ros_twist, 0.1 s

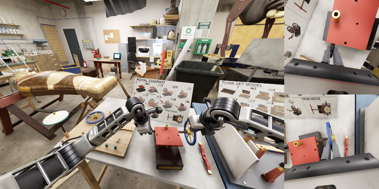R 487 -164 122, 42 7 -90, 16 -99 0, 7. L 478 44 73, 26 -30 -92, -96 -16 -22, 11. Base. Camera 129 18 489, 86 17 -49, 20 -98 0

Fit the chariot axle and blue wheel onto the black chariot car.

right_twist: {linear: {x: -0.001, y: 0.026, z: -0.001}, angular: {x: 0.00, y: 0.00, z: 0.00}}
right_gripper: {position: 0.000}
left_twist: {linear: {x: 0.000, y: 0.000, z: 0.000}, angular: {x: 0.00, y: 0.00, z: 0.00}}
left_gripper: {position: 0.000}
cmd_vel: {linear: {x: 0.000, y: 0.000}, angular: {z: 0.00}}
